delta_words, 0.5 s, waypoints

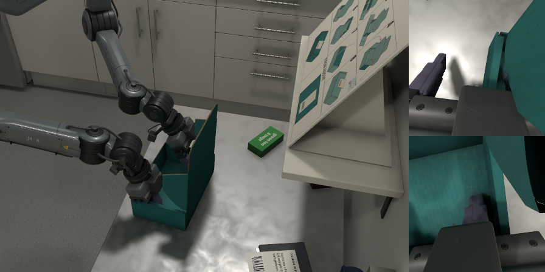R -114 971 763, 33 94 -12, -35 1 -94, 0. L 0 959 947, 57 81 -12, -33 9 -94, 94. Base. Camera 990, 1 68 73, 100 -1 0

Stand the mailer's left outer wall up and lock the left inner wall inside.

R left 4 down 14 near 1 tipaway 0 open 1 L left 1 up 7 near 1 tipnear 2 cw 1 tipright 1 B500500500
